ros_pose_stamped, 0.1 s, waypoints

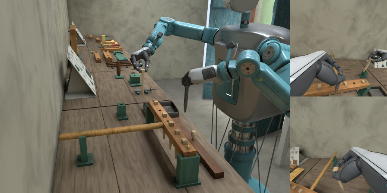R 581 20 287, 0 83 -55, 100 1 0, 4, tips 15 33 124, 16 58 125, 7 45 63. L 476 278 300, 9 -81 -59, -99 -10 -1, 3, tips 15 -33 124, 16 -59 126, 7 -44 64. Base. Camera 844 1089 594, -23 -90 -37, -97 25 0
right_pose: {position: {x: 0.5805, y: 0.0203, z: 0.2866}, orientation: {x: -0.621, y: -0.625, z: -0.334, w: 0.335}}
right_gripper: {position: 0.0040}
right_thumb: {thumb_x: 0.0151, thumb_y: 0.0326, thumb_z: 0.1240}
right_index: {index_x: 0.0157, index_y: 0.0584, index_z: 0.1254}
right_middle: {middle_x: 0.0065, middle_y: 0.0449, middle_z: 0.0632}
left_pose: {position: {x: 0.4756, y: 0.2784, z: 0.3002}, orientation: {x: 0.661, y: -0.597, z: 0.339, w: 0.303}}
left_gripper: {position: 0.0034}
left_thumb: {thumb_x: 0.0154, thumb_y: -0.0334, thumb_z: 0.1243}
left_index: {index_x: 0.0162, index_y: -0.0593, index_z: 0.1258}
left_middle: {middle_x: 0.0066, middle_y: -0.0444, middle_z: 0.0636}
base: {forward: 0.0000, left: 0.0000, turn_left: 0.000}

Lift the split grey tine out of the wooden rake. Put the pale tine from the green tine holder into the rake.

right_pose: {position: {x: 0.5479, y: 0.0847, z: 0.2861}, orientation: {x: -0.627, y: -0.623, z: -0.332, w: 0.328}}
right_gripper: {position: 0.0000}
right_thumb: {thumb_x: 0.0161, thumb_y: 0.0426, thumb_z: 0.1214}
right_index: {index_x: 0.0174, index_y: 0.0487, index_z: 0.1222}
right_middle: {middle_x: 0.0065, middle_y: 0.0449, middle_z: 0.0630}
left_pose: {position: {x: 0.4490, y: 0.3520, z: 0.2945}, orientation: {x: 0.658, y: -0.600, z: 0.337, w: 0.306}}
left_gripper: {position: 0.0000}
left_thumb: {thumb_x: 0.0163, thumb_y: -0.0445, thumb_z: 0.1213}
left_index: {index_x: 0.0177, index_y: -0.0481, index_z: 0.1223}
left_middle: {middle_x: 0.0066, middle_y: -0.0444, middle_z: 0.0634}
base: {forward: 0.0001, left: -0.0005, turn_left: 0.000}
